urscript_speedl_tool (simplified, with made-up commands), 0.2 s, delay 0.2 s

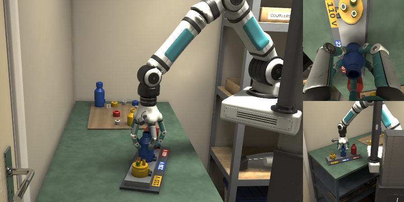R 2 483 1133, 0 100 0, -41 0 91, 54, tips 0 -35 146, 33 -11 146, 21 29 146, -21 28 146, -33 -11 146. Base. Camera 581, 1 27 96, 100 -4 0

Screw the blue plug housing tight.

speedl(in_tool([0.002, 0.002, 0.000, 0.00, -0.01, 2.01]), a=5)
rq_move(191)
set_thumb([0.000, 0.000, 0.000])
set_index([0.000, 0.000, 0.000])
set_middle([0.000, 0.000, 0.000])
set_ring([0.000, 0.000, 0.000])
set_little([0.000, 0.000, 0.000])
set_base([0.000, 0.000, 0.00])
